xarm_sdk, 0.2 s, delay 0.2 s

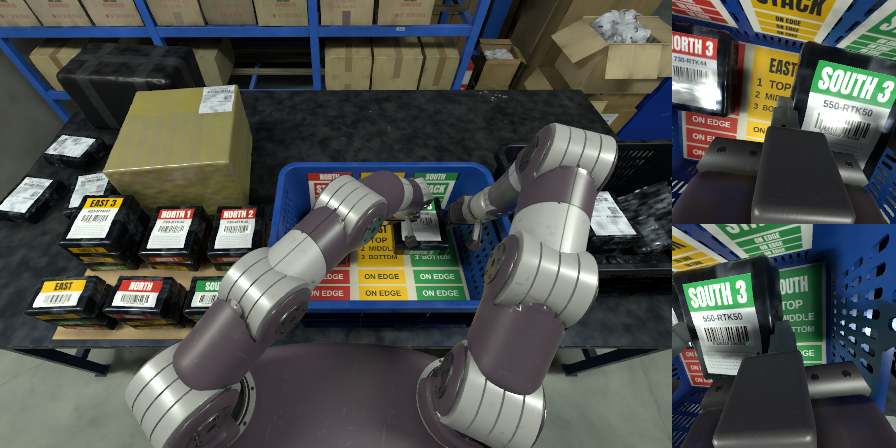R 527 -325 159, 36 16 -92, 7 -99 -15, 0. L 537 -159 161, 37 7 -93, 1 -100 -7, 0. Base. Head 0 55. Camera 17 -5 890, 57 0 -82, 0 -100 0
right.set_servo_cartesian([526.7, -324.7, 158.8, -171.0, -21.7, 0.8])
right.set_gripper_position(0)
left.set_servo_cartesian([537.4, -159.2, 160.7, -175.6, -21.7, -1.0])
left.set_gripper_position(0)
base.move(0.0, 0.0, 0.0)
head.move(0.1, 55.2)

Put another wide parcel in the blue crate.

right.set_servo_cartesian([524.7, -318.5, 159.3, -170.0, -21.6, 1.0])
left.set_servo_cartesian([537.9, -164.0, 164.6, -176.7, -22.1, -0.5])
base.move(-0.1, 0.3, 0.0)
